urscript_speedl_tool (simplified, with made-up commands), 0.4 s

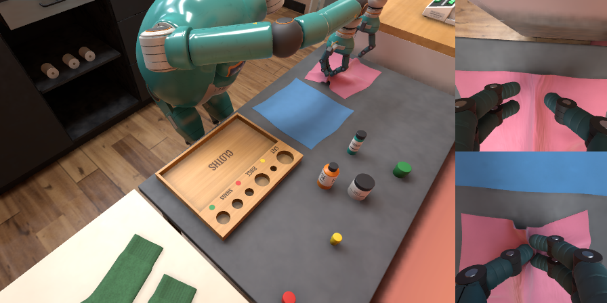R 380 604 845, 0 100 0, -74 0 67, 0, tips 0 -7 143, 12 6 145, -12 6 145. L 511 605 984, 0 100 0, 74 0 -67, 26, tips 0 23 145, 12 -20 147, -12 -20 147. Base. Camera 654, 0 79 62, 100 -1 0

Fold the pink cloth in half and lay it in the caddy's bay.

right: speedl(in_tool([0.000, 0.000, 0.017, 0.00, 0.00, 0.00]), a=5)
right: rq_move(255)
right: set_thumb([0.000, 0.000, 0.000])
right: set_index([0.000, 0.000, 0.000])
right: set_middle([0.000, 0.000, 0.000])
left: speedl(in_tool([-0.014, 0.011, 0.015, 0.00, 0.00, 0.00]), a=5)
left: rq_move(178)
left: set_thumb([0.000, 0.000, 0.000])
left: set_index([0.000, -0.003, 0.000])
left: set_middle([0.000, 0.000, 0.000])
set_base([0.000, 0.000, 0.000])
